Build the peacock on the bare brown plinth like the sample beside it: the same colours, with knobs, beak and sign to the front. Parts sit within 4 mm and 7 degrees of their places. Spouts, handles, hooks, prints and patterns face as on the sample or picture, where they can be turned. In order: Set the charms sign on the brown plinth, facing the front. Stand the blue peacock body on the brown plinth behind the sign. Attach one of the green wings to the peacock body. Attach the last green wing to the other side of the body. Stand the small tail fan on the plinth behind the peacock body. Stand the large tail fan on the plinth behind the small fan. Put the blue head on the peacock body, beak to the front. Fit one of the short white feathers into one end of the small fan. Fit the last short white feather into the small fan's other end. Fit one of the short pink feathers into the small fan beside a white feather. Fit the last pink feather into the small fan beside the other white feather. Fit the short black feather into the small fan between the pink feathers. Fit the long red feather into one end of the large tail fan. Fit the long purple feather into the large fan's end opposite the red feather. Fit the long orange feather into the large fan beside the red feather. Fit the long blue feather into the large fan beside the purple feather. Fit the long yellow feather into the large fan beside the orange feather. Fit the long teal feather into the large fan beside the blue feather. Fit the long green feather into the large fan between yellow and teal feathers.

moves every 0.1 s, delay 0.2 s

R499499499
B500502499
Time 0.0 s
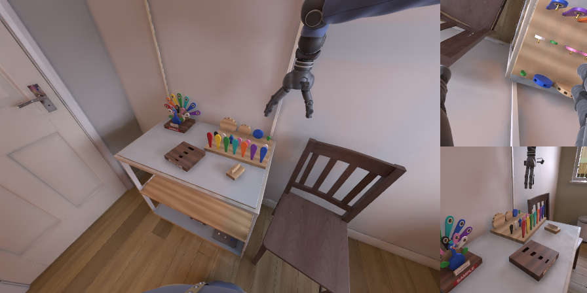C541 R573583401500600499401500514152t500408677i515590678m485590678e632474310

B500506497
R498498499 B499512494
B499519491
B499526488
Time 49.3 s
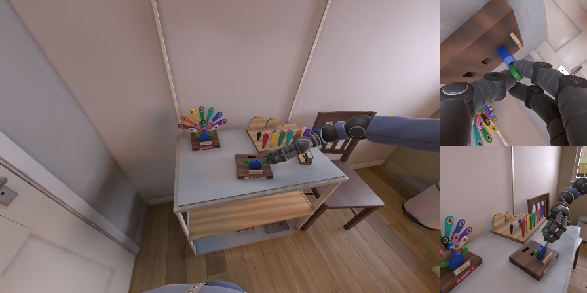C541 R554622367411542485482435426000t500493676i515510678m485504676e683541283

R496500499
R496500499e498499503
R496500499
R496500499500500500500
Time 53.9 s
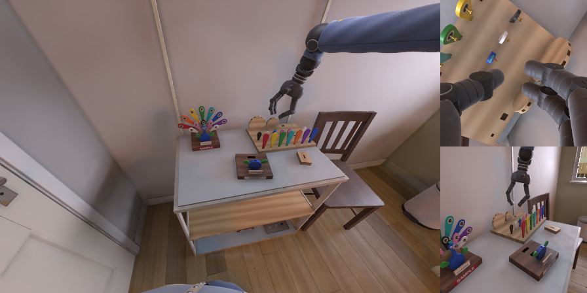C541 R577603437478597505445484582023t500477676i515522678m485522678e631501330

R507517530501520492500
R504518521501514493500
R502517514502510495500
R500515507502507497500
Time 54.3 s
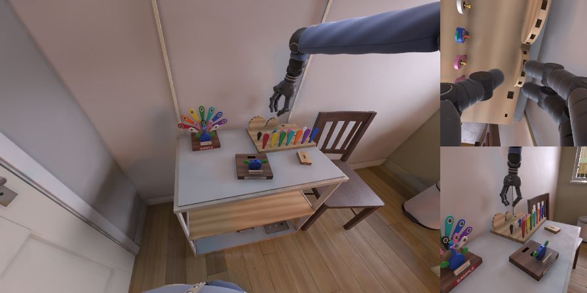C542 R581608450491599508471490595023t500477676i515522678m485522678e621504338

R499510503501504498500
R499504500
hold
R499499499
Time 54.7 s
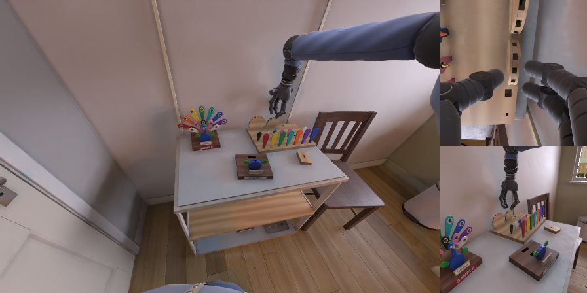C541 R582615455497599510481490598023t500477676i515522678m485522678e617508342

hold
R499500499
R498504500
R498509500500501500500
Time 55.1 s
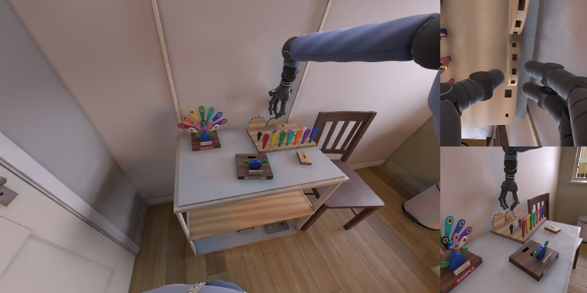C541 R582615455498599510481490598023t500477676i515522678m485522678e617508342

R498513501
R499513501
R499509501
R499506500t500503500i500496500m500497500
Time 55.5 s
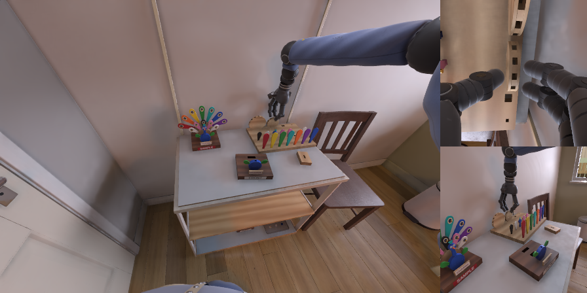C541 R582620455498599510482489598023t500477676i515521678m485522678e618512343

R498504500t500504500m500496500
Ri500496500m500496500
Rt500504500i500496500m500496500
Rt500504500i500496500m500496500
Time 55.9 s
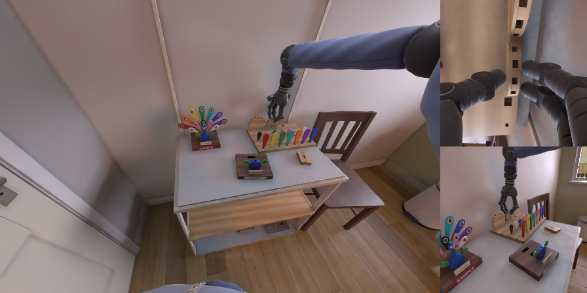C541 R582623456497599510482489598017t500479676i515518678m485519678e618513343

R499498499i500495500m500496500
Rt500501500i500499500m500499500
R499498499t500506497i500496498m500496498
R499493499t500512495i500492496m500492496e495498502
R499486499t500515493i500489495m500489495e494494501
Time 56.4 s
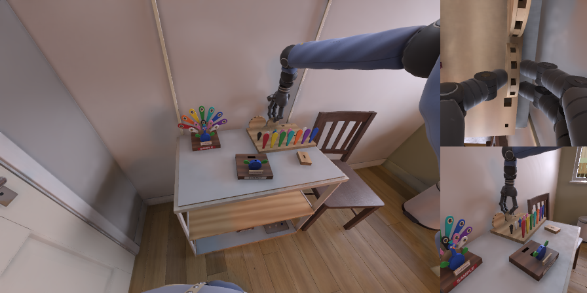C541 R582623456498599510482490598012t500481677i515515679m485516678e617513344

R498477498500498499500t500514494m500490496
R498472496500495499500i500489496
R493465489500487499500
R488463479499480498500
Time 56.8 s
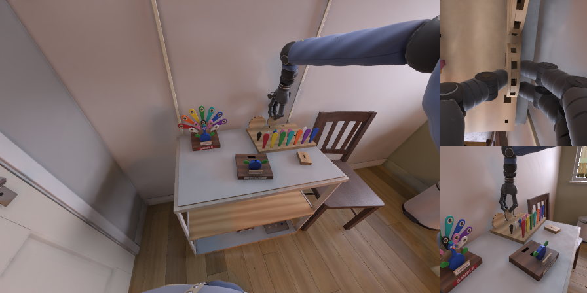C542 R581617455498599510480490597009t500483676i515515677m485515677e616508342

R483462468498472497500e499467484
R478466461498466496500e499465482
R475471456498460496500e499464480
R474475455497457496500
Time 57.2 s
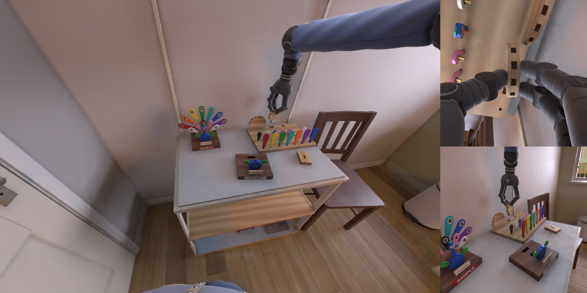C542 R577604448498600509455491589009t500483676i515515677m485515677e617498337

R474478454496455497500
R474481455496454498500
R474485455496453498500e496473482
R475488455496454498500e495476484
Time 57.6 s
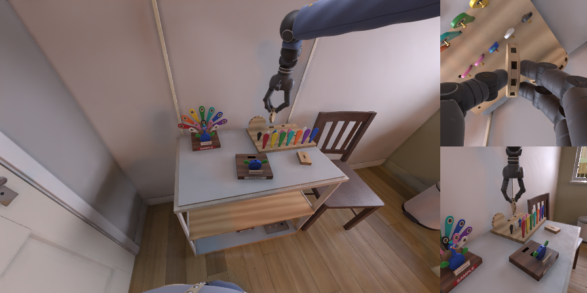C541 R568594430499600505412497548009t500483676i515515677m485515677e618483328

R474491455496454499500e503489488
R474494455496453500500
R474499454496453501500
R472503453496453501500
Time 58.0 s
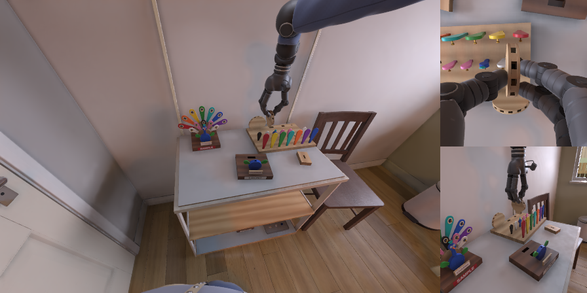C541 R558589411500600501401500484009t500483676i515515677m485515677e618473320

R472511453496454501500e496490494
R473518454496455501500e494493497
R476526459496459502500e496499502
R480532465496464503500e497506508
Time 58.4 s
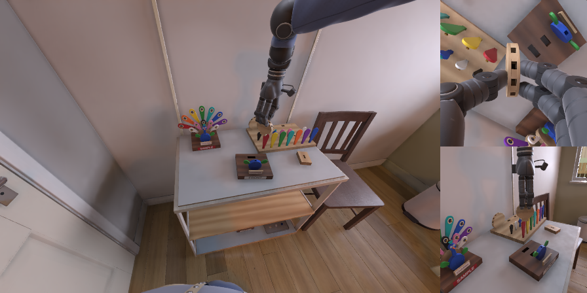C541 R547590392500600496433497426009t500483676i515515677m485515677e618468315

R485534474497471503500
R489533482498477502500e504520517
R493528489499483501500e509528519
R496524493499488501500
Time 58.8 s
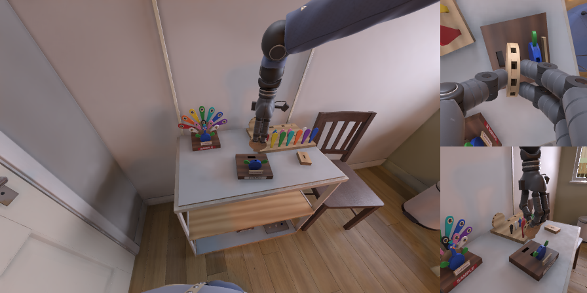C541 R539605376500600491484492402009t500483676i515515677m485515677e616471319

R498517496499492501500
R498510498499495501500
R499504499
hold
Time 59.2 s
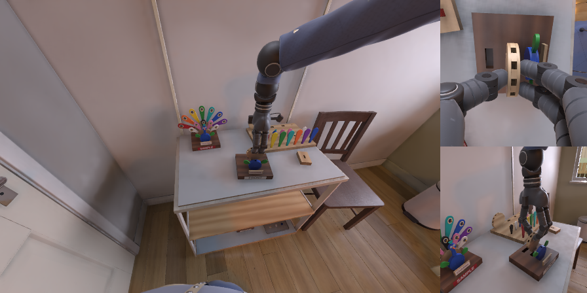C541 R538614374500599490501490401009t500483676i515515677m485515677e617477324

hold
hold
R499502499501501500500
R499504499501502500500
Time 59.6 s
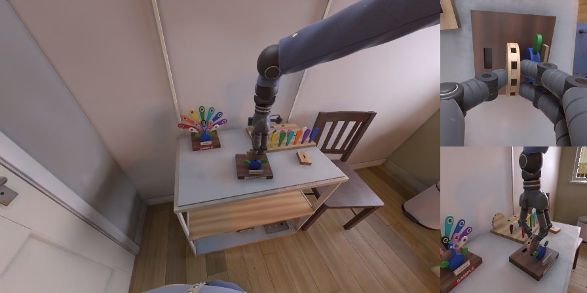C541 R538615374500599490501490401009t500483676i515515677m485515677e618478324

R499504499
R499503499
R499502499
R499502499
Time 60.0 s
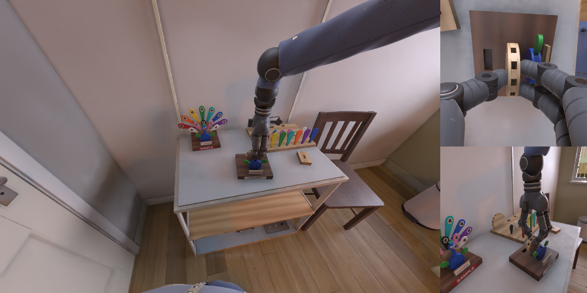C541 R538617374499600490500490400009t500483676i515515677m485515677e618479325

R499502499
R499503499
hold
hold
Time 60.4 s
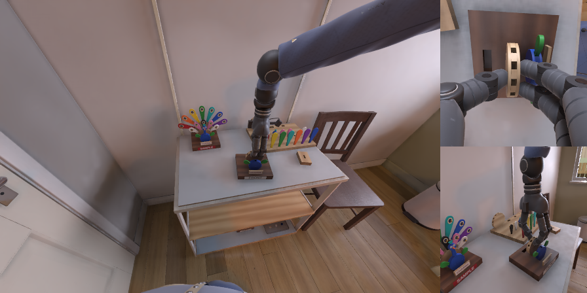C541 R538618374500600490500490400009t500483676i515515677m485515677e618480325

hold
R499502500t500521490i500483493m500484494
R499505500t500528486i500478490m500479491
R499507499t500528485i500477489
R499507499m500478490
